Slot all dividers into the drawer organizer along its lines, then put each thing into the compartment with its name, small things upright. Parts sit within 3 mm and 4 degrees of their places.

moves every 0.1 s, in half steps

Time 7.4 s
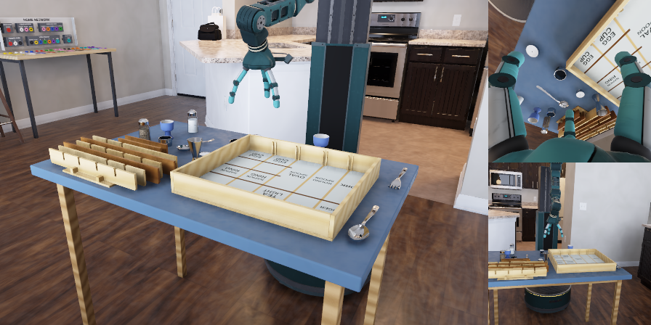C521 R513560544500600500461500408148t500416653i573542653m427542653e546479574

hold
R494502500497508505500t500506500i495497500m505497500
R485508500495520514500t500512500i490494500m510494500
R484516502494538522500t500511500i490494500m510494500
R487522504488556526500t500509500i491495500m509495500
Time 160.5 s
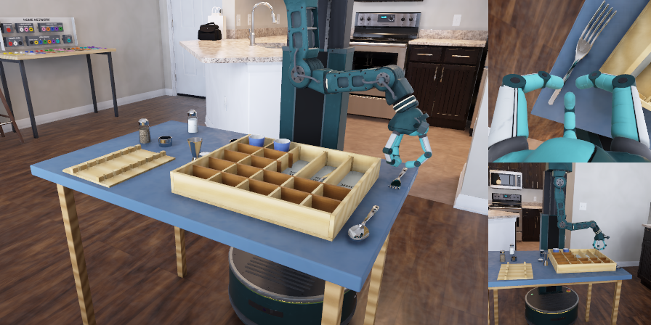C521 R607595490491599487416500554023t500480636i517510637m483510637e550541553

R502518501t500498500i502501500m498501500
R504534505
R503538503
R501532502
R500518500
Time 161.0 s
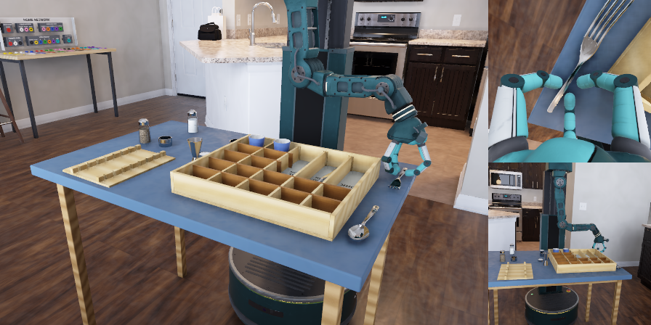C521 R608602491491599487416500554027t500478636i519511637m481511637e550541553

hold
hold
Rt500503500i497498500m502499500
Rt500505500i495497500m504497500
Rt500505500
Rt500504501i495497500m504497500
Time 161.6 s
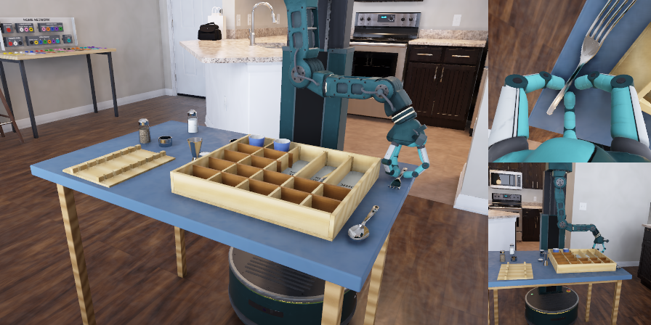C521 R608603491492599487416500554018t500483636i515509637m485509637e550541553

Rt500503501i495497500m504497500
Rt500504500i495497500m504497500
Rt500500499i495497500m505497500
Rt500499499i495497499m505497499
Ri495497499m505497499
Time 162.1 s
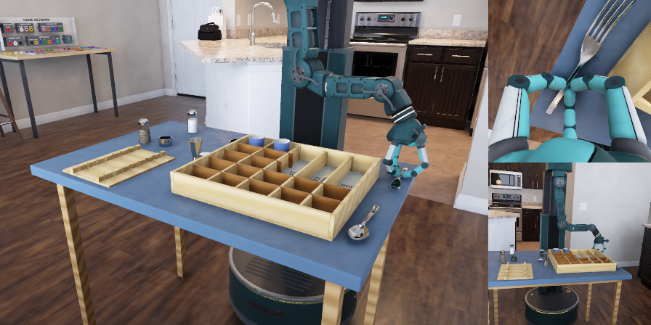C521 R608603491492599487416500554008t500484637i508505637m490506637e550541553

Ri495497499m505497499
Rm505497500
Rt500502499i498499498m502499498
R500502500500498500500t500504498i495497496m504498496
Ri495497495
R500500500500500500500t500504498m505497496
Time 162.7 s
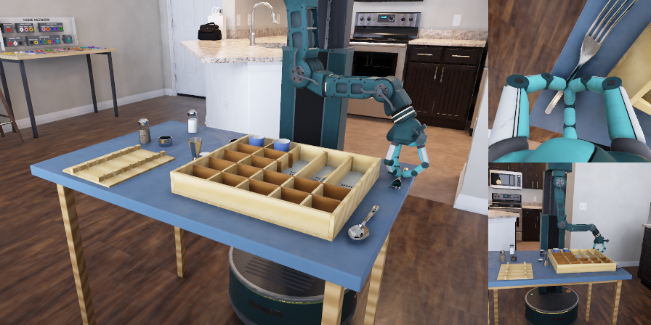C521 R608603491492599487415500553005t500484636i506504637m492505637e550541553

R500488500
R500474500t500504498
R500466500i494496496m506497496
R500466500t500505497i493496495m507496495
R500478500
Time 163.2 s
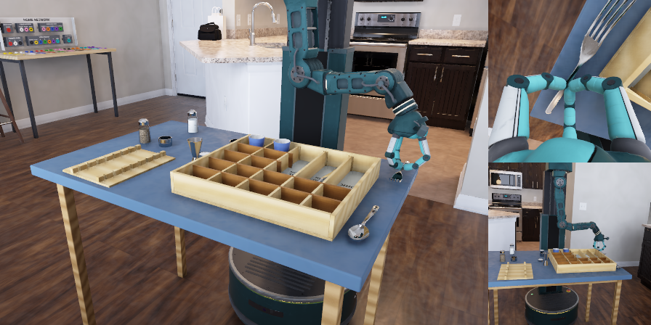C521 R608597491492599487415500553004t500485636i506504637m493504636e550541553

hold
R500498500
hold
R497496497
R481486484508500498500
R462470469516502498500
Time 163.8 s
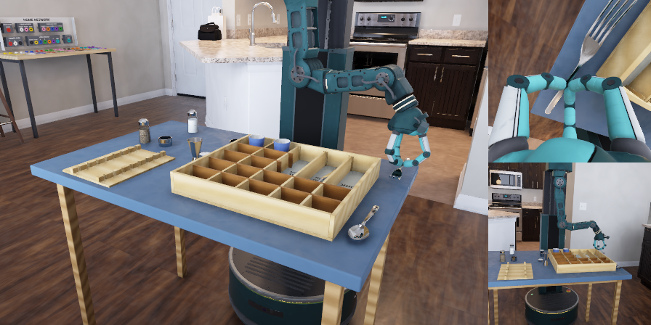C521 R606594490492599489415499553004t500485636i506504637m493504636e550541553

R442448454521498494500
R425430446524494489500
R410422446527492484500
R402426452529492484500
R395442465531496483500
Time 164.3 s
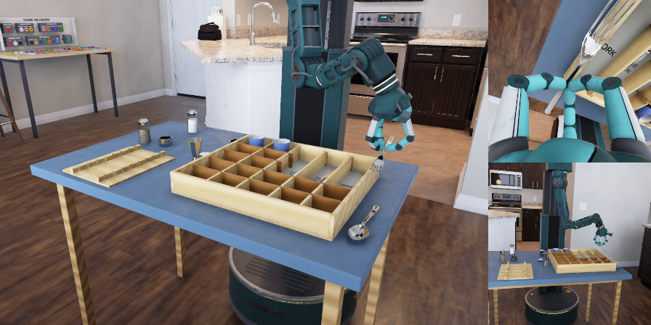C521 R587577478503599511413498549004t500485636i506504637m493504636e550539540

R398462476531500485500
R420486487524500489500
R448504493517500493500
R477508498510500497500
R494504500
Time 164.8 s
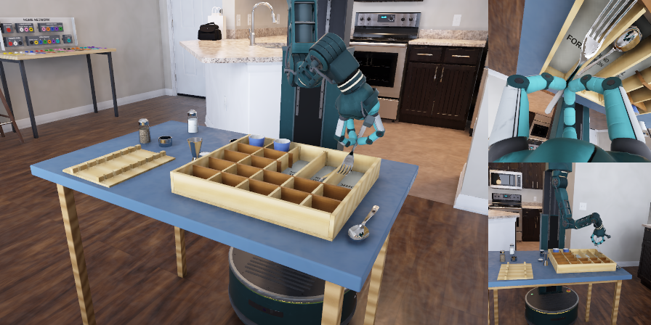C521 R569573475513595529412497548004t500485636i506504637m493504636e544536529

R500502500
hold
R500502500
R500516500
R500532500
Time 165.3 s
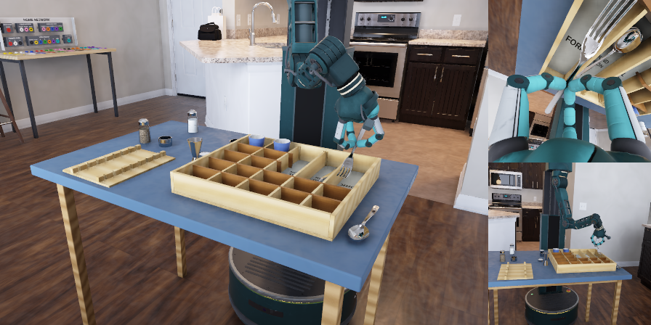C521 R569576474513595530412497548004t500485636i506504637m493504636e544536530

R500548500
R500556500
R500550500
R500538500498502499500
R500526500
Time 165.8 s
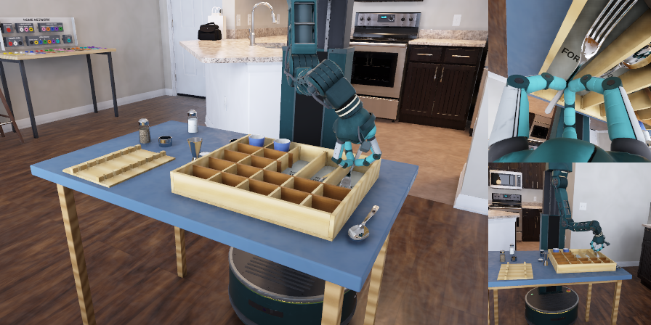C521 R569588474513595529413497549004t500485636i506504637m493504636e544537532

R500520500
R500512500
hold
hold
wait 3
Rt500503498i497499496m502499497
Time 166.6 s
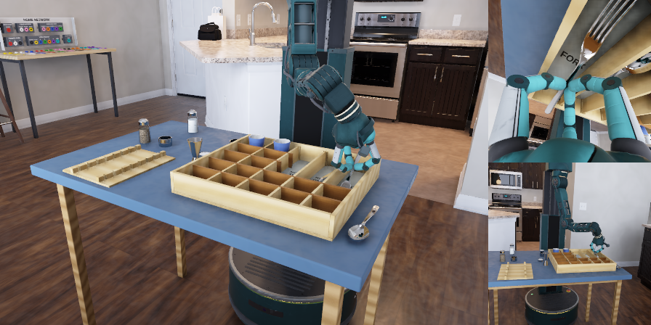C521 R569590474513595529413497549004t500485636i506504637m493504636e544537532

Rt500499499i505503498m496503499
Rt500497500i510506500m491505500
Rt500496500i510506501m491505501
hold
Rt500499500
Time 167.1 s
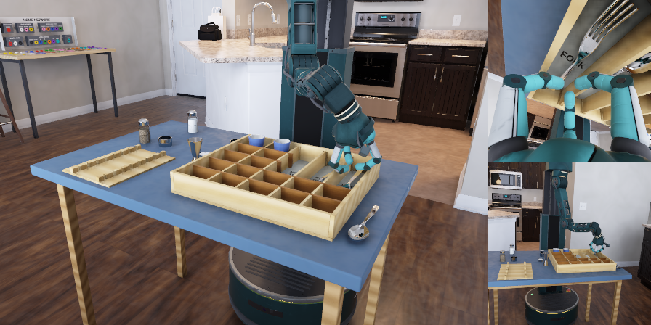C521 R569590474513595529413498549021t500481636i516509637m485509636e544537532

Ri501500500
R499498498
R499482490499500502500
R501468473494500508500
R505470434487502520500
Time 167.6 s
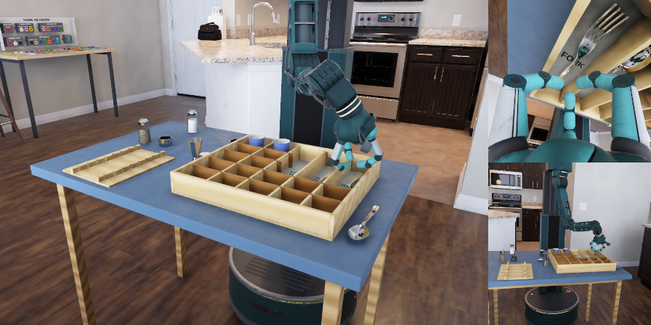C521 R569587472511596527413496549022t500481636i517510637m484509636e544536531

R507480398479504531500
R509496373475504536500
R507512367473502538500
R498526380475500536500
R490534405480500533500
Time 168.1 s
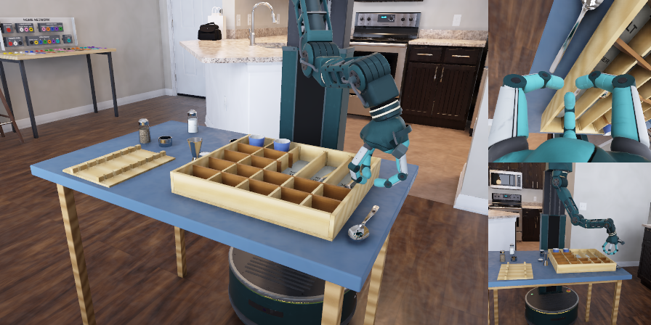C521 R569587441481598507418480553022t500481636i517510637m484509636e553526511

R488538441485498523500
R490536470491498513500
R493526489
R497510497496500501500
hold
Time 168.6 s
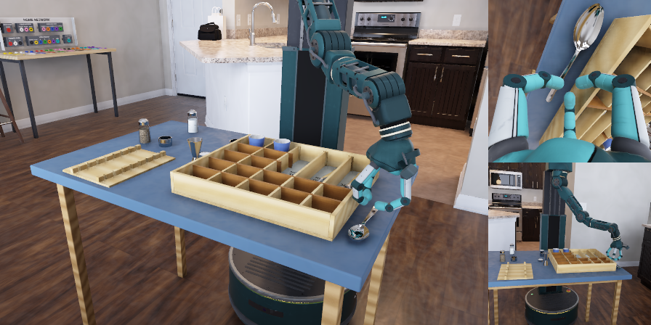C521 R567594432470595501420474554022t500481636i517510637m484509636e556520504

R501500502
R501502502t500497500i502501500m497501500
R501512502t500496500i503502500m496502500
R500524500502500499500
R500528500
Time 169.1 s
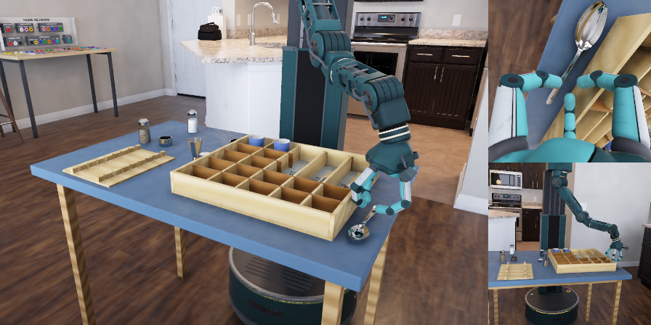C521 R567597432470595501420474554028t500477636i519511637m481511636e556519503

R498530501
R500524500
R500516500
hold
hold
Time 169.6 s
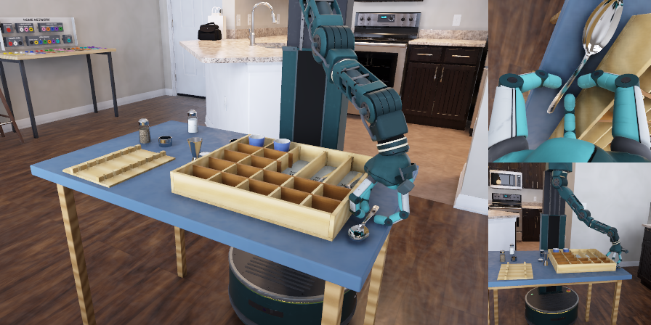C521 R567602432470595501420474554030t500477636i520511637m480512636e556516500

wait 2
Rt500506500i495497500m504498500
hold
Rm504498500
Rt500503500i495497499m504498500
Rt500503500i495497500m504498500
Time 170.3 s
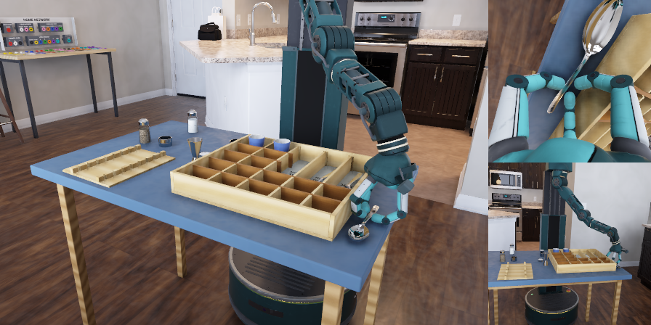C521 R567602432470595501420474554018t500483636i514508637m484509636e556517500

Rt500503500m504498500
Rt500504500i496498500m504497500
Rt500504500i495497500m504497500
Rt500499500m505497500
Ri495497499m505497499
